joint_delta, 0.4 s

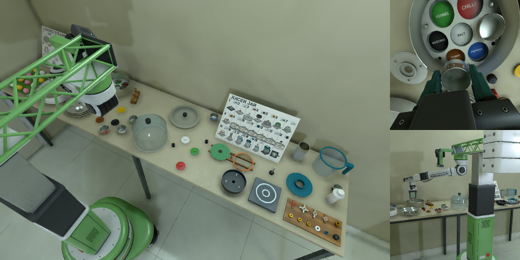R joints -81 81 96 61 -84 -80 26, 739 436 938, 0 0 -100, -11 -99 0, 53. Torso joints 485. Base. Camera -126 -640 1977, 57 24 -79, 43 -90 4

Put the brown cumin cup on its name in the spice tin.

R513458507464527531515487 B500500500
